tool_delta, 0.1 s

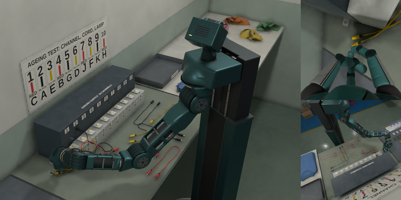R -391 1173 1271, -40 84 37, 61 55 -57, 15, tips 0 29 105, 8 5 153, -8 5 153. Base. Camera 2009, 1 53 84, 100 -3 0

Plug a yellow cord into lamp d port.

R503497506495505507499t500500500i500499500m500500500 B500500500
